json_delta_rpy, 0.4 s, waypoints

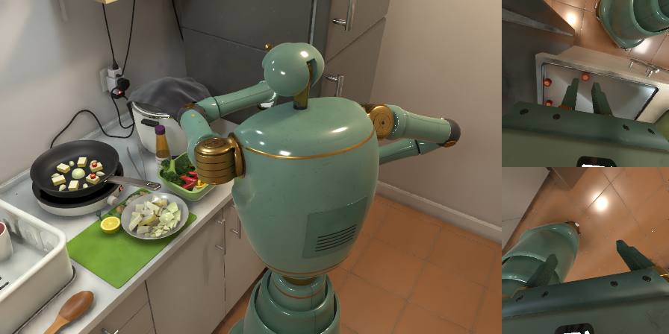R 182 -321 711, 0 0 -100, 0 -100 0, 110. L 428 -78 914, -1 0 -100, -53 85 0, 25. Base. Camera -798 551 1869, 71 -33 -61, -41 -91 1

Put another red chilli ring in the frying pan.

{"right": {"position": {"x": -0.1, "y": -0.1, "z": 0.0}}, "left": {"position": {"x": -1.6, "y": -1.3, "z": -11.0}, "rotation": {"roll": -0.1, "pitch": -0.1, "yaw": 0.1}}, "base": {"forward": 0.0, "left": 0.1, "turn_left": 0.0}}
